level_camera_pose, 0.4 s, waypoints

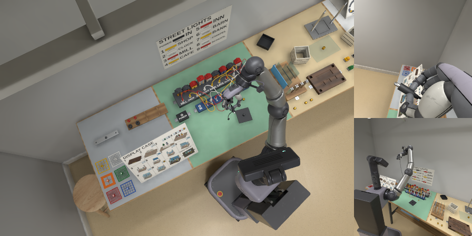R 134 1039 323, 9 80 -59, -99 0 -15, 1, tips 14 28 90, 16 46 91, 5 38 52, -8 37 46. Base. Camera 1687, -9 96 27, 100 9 0
R534760331509580441401500485001t500500500i500500500m500500500r500500500 B500500500

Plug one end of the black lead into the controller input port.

R534760331509580441401500485000t501510495i502490494m500499501 B502515493
